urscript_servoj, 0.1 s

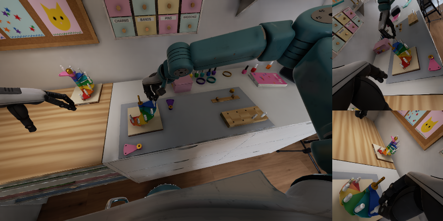R joints 109 31 -107 111 68 -49 51, 482 -34 185, 0 0 -100, 76 64 0, 0, tips 15 38 124, 24 54 125, 6 52 125. L joints 73 81 -57 118 104 -66 -21, 416 304 231, 0 0 -100, -58 82 0, 96, tips 15 12 123, 21 -106 124, 4 -106 125. Torso joints 338. Base. Head -12 52. Camera 131 -16 537, 60 -13 -79, -21 -98 0
servoj([1.9096, 0.5357, -1.8761, 1.9344, 1.1923, -0.8587, 0.8940]) # right
rq_move(255) # right
set_thumb([0.015, 0.038, 0.124]) # right
set_index([0.024, 0.054, 0.125]) # right
set_middle([0.006, 0.052, 0.125]) # right
servoj([1.2673, 1.4109, -0.9890, 2.0532, 1.8119, -1.1475, -0.3578]) # left
rq_move(0) # left
set_thumb([0.015, 0.012, 0.123]) # left
set_index([0.021, -0.106, 0.124]) # left
set_middle([0.004, -0.106, 0.125]) # left
set_torso([0.338])
set_base([0.000, 0.000, 0.0000])
set_head([-0.2092, 0.9061])

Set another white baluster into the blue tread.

servoj([1.9091, 0.5490, -1.8750, 1.9614, 1.1410, -0.8584, 0.9261]) # right
set_thumb([0.015, 0.040, 0.123]) # right
set_index([0.024, 0.052, 0.124]) # right
set_middle([0.006, 0.051, 0.124]) # right
set_base([0.000, 0.000, 0.0002])
set_head([-0.2079, 0.9053])
